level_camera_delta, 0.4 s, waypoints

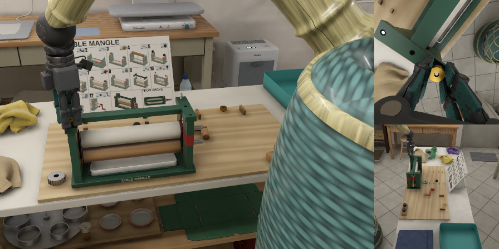R -294 473 871, 0 100 0, 56 0 -83, 23. Base. Camera 706, 1 49 87, 100 -2 0

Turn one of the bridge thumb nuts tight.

R500499503501580500490 B500500500
